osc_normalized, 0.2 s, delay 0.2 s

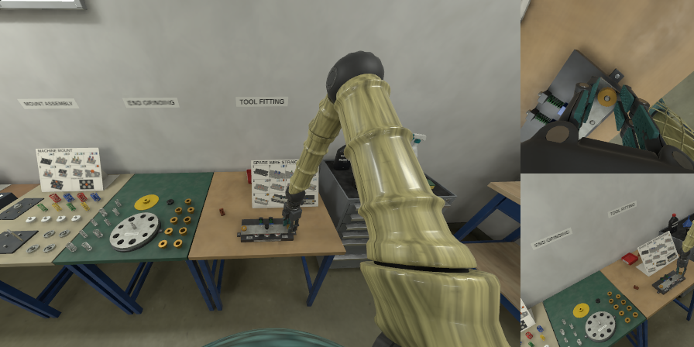R 643 -346 947, 1 0 -100, -99 -16 -1, 37. Base. Head -17 36. Camera 134 -27 1698, 78 -24 -58, -29 -96 0

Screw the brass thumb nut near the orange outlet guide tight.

[0.004, 0.001, 0.018, 0.000, 0.000, 0.000, 0.33, 0.000, 0.000, 0.000, 0.000, 0.000]
